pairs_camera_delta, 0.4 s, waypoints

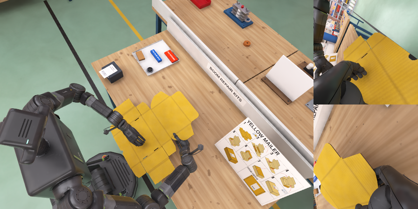R 127 188 1212, -55 -67 50, 52 18 83, 52, tips 15 13 124, 21 80 125, 4 80 125, -12 81 122, -28 83 109. L -131 218 1273, 32 26 91, -54 -74 40, 76, tips 15 -1 124, 21 -92 125, 4 -93 125, -12 -94 122, -28 -94 107. Base. Camera 2060, 1 -46 -89

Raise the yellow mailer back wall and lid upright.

R: position x=-3 y=+3 z=+1 rotation rx=+1.1 ry=+1.8 rz=-2.6 grip=+1 thumb thumb_x=+0 thumb_y=-1 thumb_z=+0 middle middle_x=+0 middle_y=+0 middle_z=+0 ring ring_x=+0 ring_y=+0 ring_z=+0 little little_x=+0 little_y=+1 little_z=+0 | L: position x=+29 y=-13 z=+16 rotation rx=+2.0 ry=+2.9 rz=-1.3 grip=+2 thumb thumb_x=+0 thumb_y=+2 thumb_z=+0 index index_x=+0 index_y=-1 index_z=+0 middle middle_x=+0 middle_y=-1 middle_z=+0 ring ring_x=+0 ring_y=+0 ring_z=+0 little little_x=+0 little_y=+0 little_z=+0 | base forward=+0 left=+0 turn_left=+0.0
